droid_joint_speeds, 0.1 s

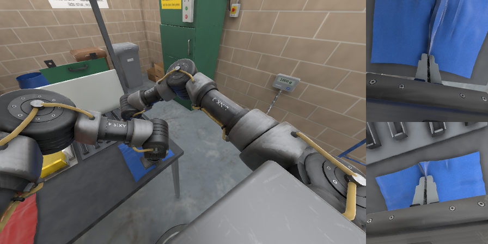R joints 99 3 -123 78 -52 -4 -20, 646 -59 14, 34 4 -94, 13 -99 0, 2. L joints 101 -21 -117 95 -69 -9 33, 456 -82 13, 34 5 -94, 13 -99 0, 2. Torso joints 719. Base. Head -32 43. Camera 122 -44 564, 62 -38 -68, -52 -85 0

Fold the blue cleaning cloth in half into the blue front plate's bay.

[0.09, 0.03, 0.05, 0.03, -0.06, 0.07, 0.00, 0.96, 0.11, 0.03, 0.10, 0.05, -0.06, 0.09, 0.01, 1.00, 0.001, 0.000, 0.000, 0.00, 0.00, 0.00]
